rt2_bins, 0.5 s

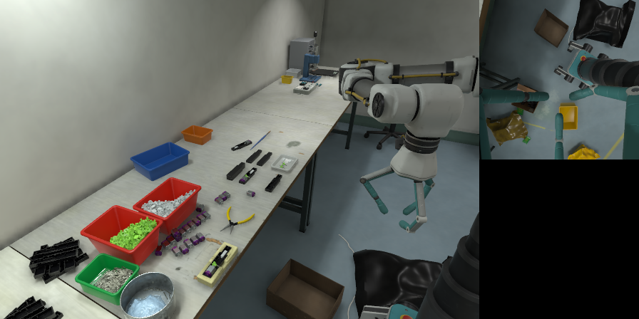R 211 129 166, 0 0 -100, -100 1 0, 41, tips 0 -27 168, 23 14 167, -23 14 167. Base. Camera 206 771 657, 49 -72 -50, -83 -55 -2

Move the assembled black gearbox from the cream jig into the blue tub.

0 128 132 127 127 128 128 196 128 128 128 128 128 128 128 128 128 153 216 129
